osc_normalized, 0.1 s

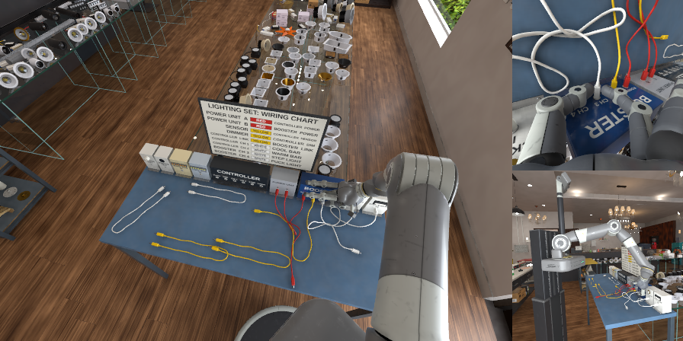R 548 371 54, -28 50 -82, -49 67 57, 12, tips 0 -19 175, 30 126 156, 0 16 177, -30 125 157. Base. Head 48 54. Camera -11 211 968, 39 44 -81, 75 -67 0

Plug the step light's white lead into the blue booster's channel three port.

[-0.016, -0.029, 0.025, 0.000, 0.000, 0.000, 0.72, 0.000, -0.006, 0.000, 0.000, 0.000, 0.000, 0.000, 0.000, 0.000, 0.000, 0.000, 0.000, 0.000, 0.000, 0.000, 0.000, 0.000]
